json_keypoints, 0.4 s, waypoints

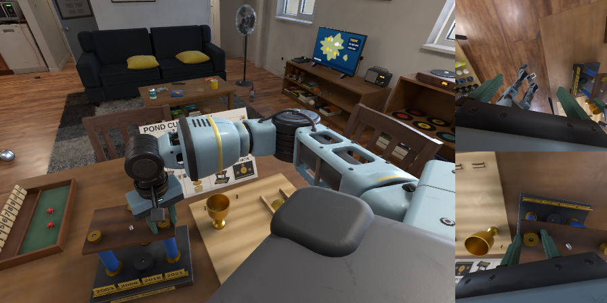R 471 -192 943, 0 0 -100, 20 98 0, 39. L 298 261 1200, 0 1 -100, 64 -77 -1, 110. Base. Head -46 37. Camera 123 -63 1414, 56 -57 -60, -72 -70 0
{"right": {"points": [471.1, -191.8, 1062.6, 464.6, -220.9, 942.6, 476.4, -163.1, 942.5]}, "left": {"points": [297.5, 259.5, 1319.8, 339.3, 210.9, 1199.3, 255.9, 310.7, 1200.3]}, "base": [0.0, 0.0, 0.000], "head": [-0.800, 0.641]}

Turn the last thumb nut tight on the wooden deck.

{"right": {"points": [470.9, -192.0, 1063.4, 473.8, -209.5, 943.4, 467.8, -174.9, 943.3]}, "left": {"points": [297.5, 259.7, 1319.7, 339.2, 211.0, 1199.2, 255.9, 310.8, 1200.2]}, "base": [-0.1, -0.1, 0.000]}
